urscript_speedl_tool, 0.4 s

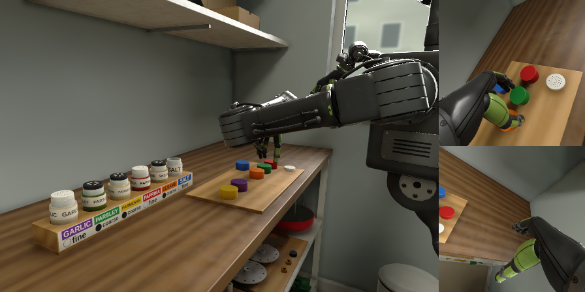R 427 78 1246, 1 100 0, -70 0 71, 96, tips 15 -12 123, 21 106 124, 4 106 125, -13 107 122, -28 104 102. L 182 260 1060, -1 100 0, 43 0 -90, 62, tips 15 -8 124, 24 -85 125, 6 -85 126, -10 -40 66, -22 -39 60. Base. Camera 333, 0 21 98, 100 -2 0

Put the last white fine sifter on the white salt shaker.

speedl(in_tool([-0.001, 0.000, 0.000, 0.00, 0.00, 0.00]), a=5) # right
rq_move(0) # right
set_thumb([0.000, 0.000, 0.000]) # right
set_index([0.000, 0.000, 0.000]) # right
set_middle([0.000, 0.000, 0.000]) # right
set_ring([0.000, 0.000, 0.000]) # right
set_little([0.000, 0.000, 0.000]) # right
speedl(in_tool([0.196, -0.016, 0.029, 0.00, 0.00, 0.05]), a=5) # left
rq_move(89) # left
set_thumb([0.000, 0.000, 0.000]) # left
set_index([0.000, 0.000, 0.000]) # left
set_middle([0.000, 0.000, 0.000]) # left
set_ring([0.000, 0.000, 0.000]) # left
set_little([0.000, 0.000, 0.000]) # left
set_base([0.000, 0.000, 0.000])
